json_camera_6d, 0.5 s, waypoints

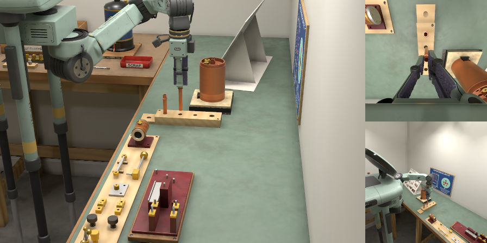R -8 -130 1752, 1 90 43, 15 -43 89, 8. Camera 783, -1 -90 -43
{"arm": {"position": [-0.008, -0.130, 1.752], "rotation": [-0.989, -0.053, 0.141, 0.150, -0.427, 0.892], "gripper": 0.008}}

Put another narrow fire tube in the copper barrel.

{"arm": {"position": [0.086, -0.294, 1.787], "rotation": [-0.989, -0.054, 0.141, 0.150, -0.428, 0.891], "gripper": 0.000}}
